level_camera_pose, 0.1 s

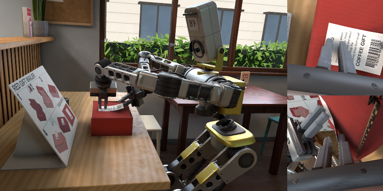R -86 323 1102, -61 26 -75, 33 94 5, 13. L -169 329 1065, -7 90 42, 99 0 17, 13. Base. Camera 424, 1 25 97, 100 -5 0
R479581526439526425533594505013 L458582516493590542599500517013 B500500500

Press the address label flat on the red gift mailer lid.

R479581526439526425533594506013 L458583516493591542599500516013
